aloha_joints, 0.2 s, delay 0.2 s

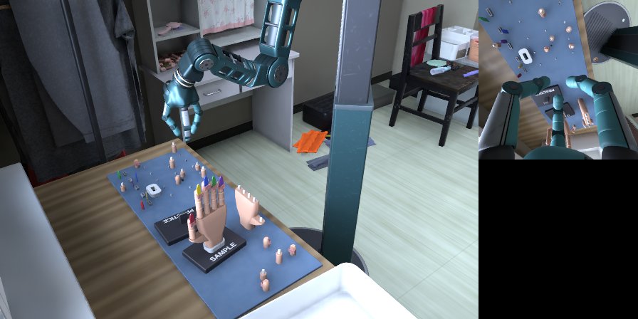R joints -53 8 113 -33 -96 -135, 347 252 207, 0 -1 -100, -100 6 0, 32, tips 0 -24 153, 21 12 153, -21 12 153. Torso joints 830. Base. Camera -41 1267 783, 19 -82 -53, -98 -20 -4
[-0.924, 0.144, 1.975, -0.579, -1.673, -2.355, 0.21, 0.000, -0.024, 0.153, 0.021, 0.012, 0.153, -0.021, 0.012, 0.153, 0.830, 0.000, 0.000, 0.000]

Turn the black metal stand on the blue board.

[-1.044, 0.266, 1.735, -0.371, -1.403, -2.604, 0.22, 0.000, -0.024, 0.153, 0.021, 0.012, 0.153, -0.021, 0.012, 0.153, 0.830, 0.000, 0.000, 0.001]
